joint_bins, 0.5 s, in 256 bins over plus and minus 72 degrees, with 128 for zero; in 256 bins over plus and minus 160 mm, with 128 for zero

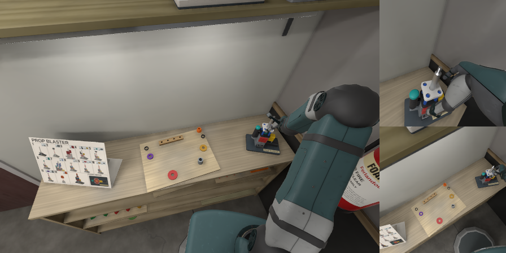R joints 17 42 108 -13 33, 654 -153 220, 27 25 -93, 73 -68 3, 57, tips 15 -2 124, 15 96 126, 6 43 74. Torso joints 781. Base. Head 11 51. Camera 14 187 927, 61 12 -78, 19 -98 0

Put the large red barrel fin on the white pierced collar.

128 126 131 126 128 144 128 130 128 128 124 128 128 128 128 128 128 128 128 128 128
